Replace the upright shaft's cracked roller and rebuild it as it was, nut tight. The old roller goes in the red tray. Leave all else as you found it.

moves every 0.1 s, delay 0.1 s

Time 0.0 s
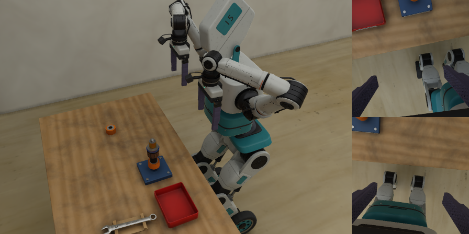C539 R504699572500600500466500594128e504647646 L533709508500600500466500594128e599657476

hold
B500500502
B500500507
B500500515
B500500522
B500500529
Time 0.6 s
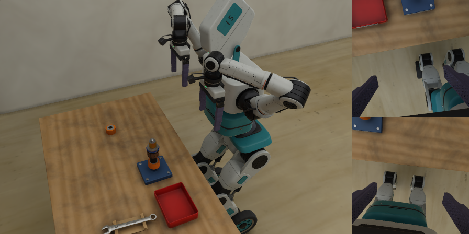C539 R504699570500600500463500593128e502647645 L536709507500600500463500593128e602657477

B500500536
B500500543
R500500499 L501500500 B500500549
B500500555
B500500560
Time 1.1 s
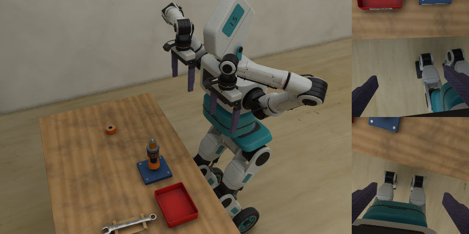C539 R509699558500600500449500586128e495647633 L550709501500600500449500586128e619657481

R501500500 B500500565
B500500569
L501500499 B500500572
B500500575
B500500578
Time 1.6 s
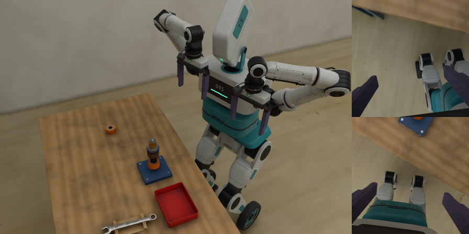C539 R518699543500600500430500572128e487646610 L572709497500600500430500572128e645657495

B500500581
B500500582
B500500582
B500500581
B500500580
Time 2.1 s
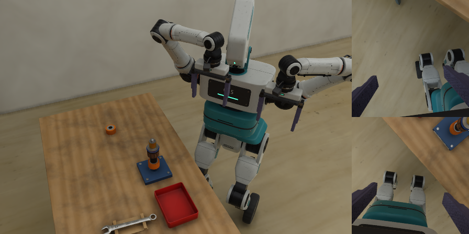C539 R536699527500600500411500546128e486646581 L601709500500600500411500547128e671657521

B500500579
B500500577
B500500575
B500500571
B500500567
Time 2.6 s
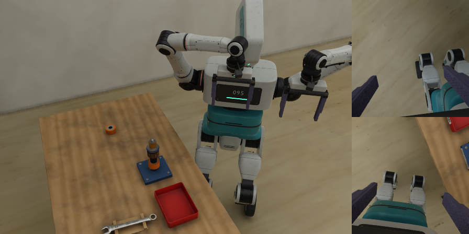C539 R559699517500600500401500515128e493646554 L629709512500600500401500515128e688657552

B500500562
L499500500 B500500557
B500500552
B500500546
B500500540
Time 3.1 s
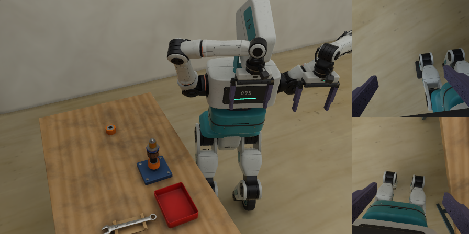C539 R576699514500600500400500492128e503646535 L645709526500600500400500493128e694657579

B500500533
B500500526
R499500500 B500500519
B500500511
L499500499 B501500504
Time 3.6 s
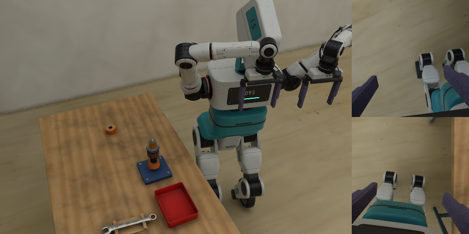C539 R584699514500600500402500482128e510646526 L652709533500600500402500482128e694657592

B505500501
B514500500
B524500500
B534500500
B543500500
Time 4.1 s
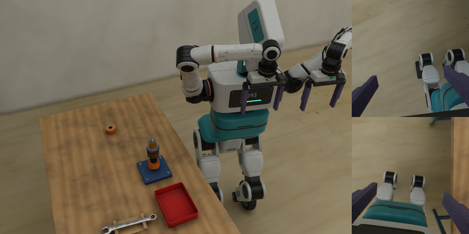C539 R585699509500600500402500482128e512646520 L653709528500600500402500482128e695656587

B550500500
B556500500
B561500501
R500500499 B564500501
B566500500
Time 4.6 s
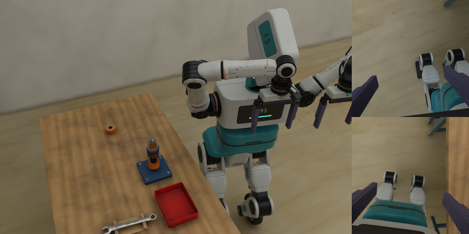C539 R590699481500600500402500482128e517646492 L658709499500600500402500482128e700657559

B566500500
B565500500
B562500500
B558500500
B552500501
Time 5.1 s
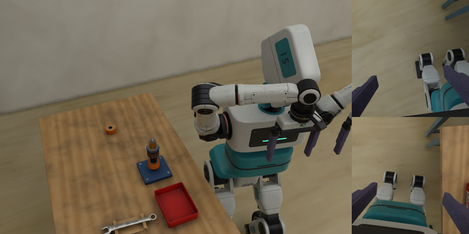C539 R597699445500600500402500481128e524647456 L665710463500600500402500482128e707657524

B545500501
B537500500
B528500500
B519500500
B509500500
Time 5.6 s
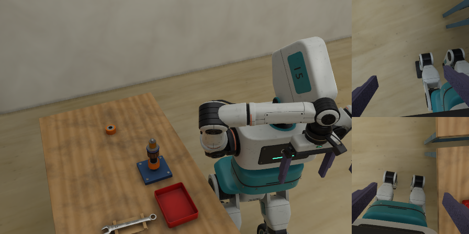C539 R602700420500600500402500481128e528647433 L669710439500600500402500481128e711656501

B501500497
B499500490
B500500480
B500500471
R499501499 B500500463
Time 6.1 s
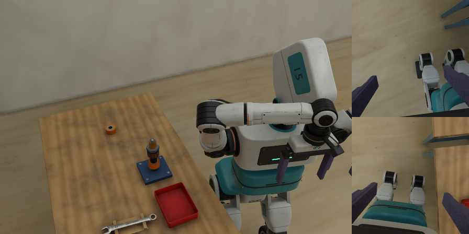C539 R599699419500600500401500486128e527647433 L667709435500600500401500486128e712656495

B501500455
B501500447
B500500441
L499500499 B500500435
B500500430
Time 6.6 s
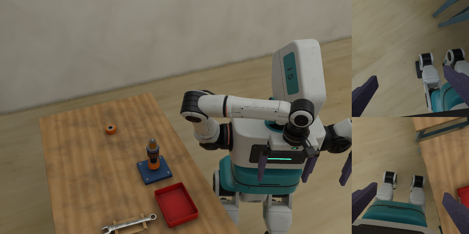C539 R583700420500600500400500505128e516647447 L654710422500600500400500505128e710656474

B500500426
B500500423
B500500422
B500500421
B500500421
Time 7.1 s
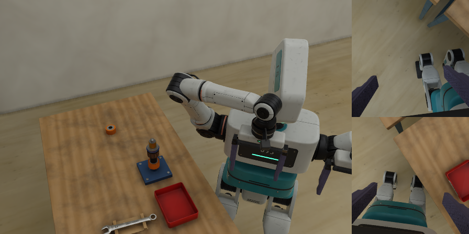C539 R562700427500600500406500534128e506647471 L630709409500600500406500534128e698656442

B500500423
B500500425
B500500429
B500500433
B500500439
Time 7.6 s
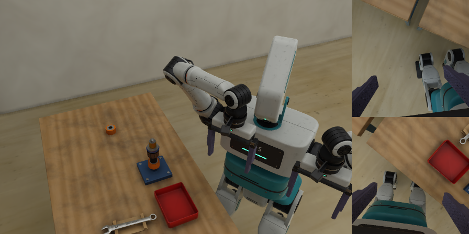C539 R544700440500600500420500560128e502647499 L603709402500600500420500560128e678656414

B500500445
L501500500 B500500453
B500500460
B500500468
B500500477
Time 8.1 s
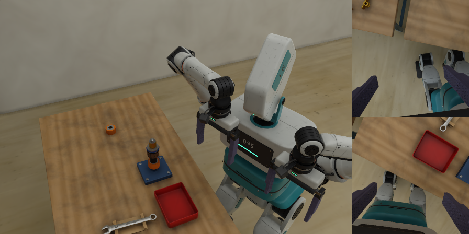C539 R534700451500600500432500574128e505647518 L586709403500600500433500574128e660656399

B500500487
L501500500
hold
hold
hold
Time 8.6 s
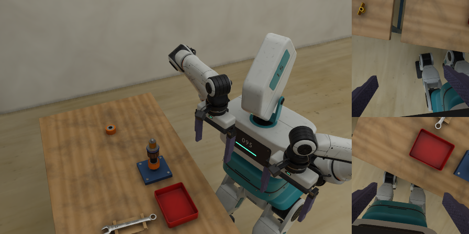C539 R533700453500600500435500576128e506647522 L583709403500600500435500576128e656657396

R499501501
R494504504500499500500
R487507509500497500500
R477513515500496500500
R470517520500495500500e479513524
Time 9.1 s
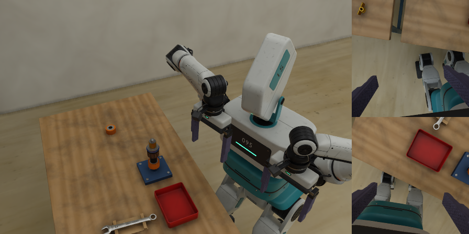C539 R529702455500600500433500574128e504648524 L583709403500600500435500576128e656657396

R466520524500493500500e478516527
R465521525500493500500e478519528
R464521525501493500500e480521527
R465520524501493500500e482522526
R467519523501494501500e485522525
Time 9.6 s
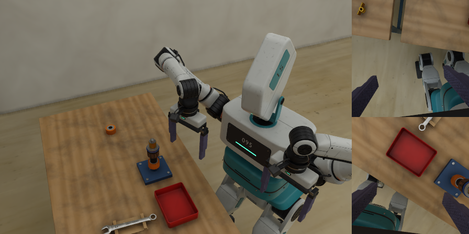C539 R509713468501600500424501565128e491658539 L583710403500600500435500576128e656657396

R469518522500494501500e488520523
R477513516500496500500
R485508510500498500500
R493504505
R498501501501499501500
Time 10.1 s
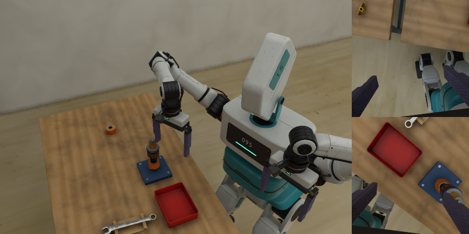C539 R497721477501600499419501558128e485668550 L583709403500600500435500576128e656656396

hold
hold
R496505494500503500460
R490512487500505500460
R482520479500508500460
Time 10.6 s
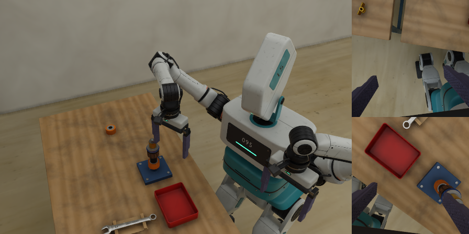C539 R496722476500600500419500559128e485668549 L583709403500600500435500576128e656656396

R476526472500511500500e494503478
R473530469499512500460e494504474
R472530467499512501460e493507472
R472530467499512501460e493509469
R472531467499513501460e494510468
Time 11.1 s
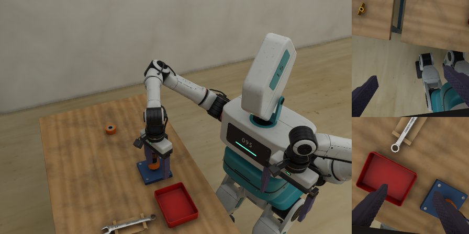C539 R482737459500600501434500575088e481671536 L583709403500600500435500576128e656657396

R472531467499513501460e495512467
R472530467499512500470e497514466
R472530466499512500500
R472530466499512501500
R473529468499512501500
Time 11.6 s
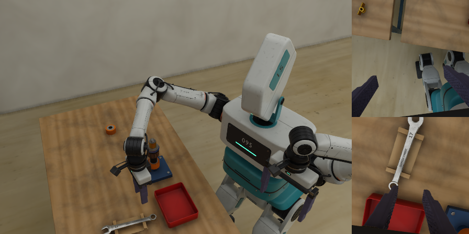C539 R466754441501600501454500589048e479678516 L583709403500600500435500576128e656657396

R475527471499511501500
R481521477499509501500
R488513485499506501500
R494505492
hold
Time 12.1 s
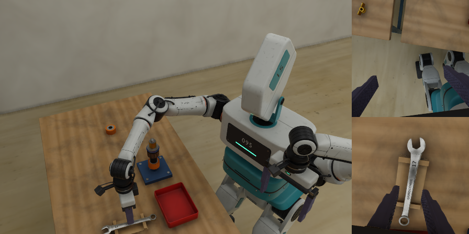C539 R457766429501600500468500595044e481689500 L583709403500600500435500576128e656657396

hold
R500500500
R500501500
R499507500
R499514501
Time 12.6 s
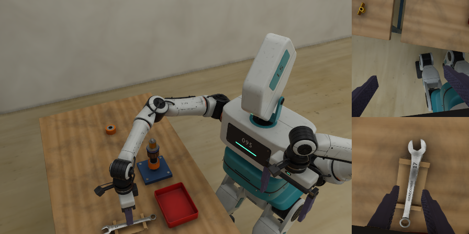C539 R456766429500600500469500595044e481690499 L583709403500600500435500576128e656657396

R499522501
R499527501
R499523500
R500515500500500500465
R500507500
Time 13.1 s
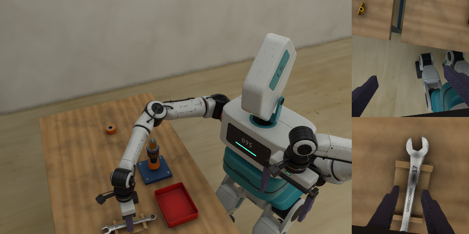C539 R456778429500600500469500595044e479695499 L583709403500600500435500576128e656657396

hold
R500500500
hold
hold
hold
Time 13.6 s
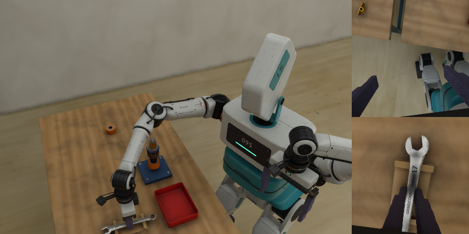C539 R456779429500600500469500595017e479696499 L583709403500600500435500576128e656657396

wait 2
R500491500e502492499
R500481500500501500500
R501468502500505500500
R502461505500511500500
R504465511500522500500
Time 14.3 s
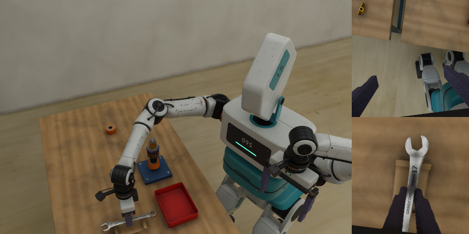C539 R456771429500600500472500596017e480691500 L583709403500600500435500576128e656657396

R505474516500533500500
R505479519501537500500
R506480519501538499500e503479518
R506481518500538499500
R506481518500538500500e501486520
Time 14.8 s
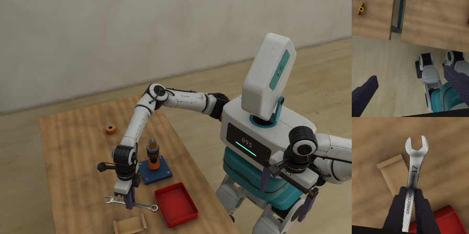C539 R458756438500600500530500595017e480680509 L583709403500600500435500576128e656657396

R506481519500539500500e500489521
R506480518500538500500
R506481518500538500500
R506481518501538499500e501493519
R505481519501538499500
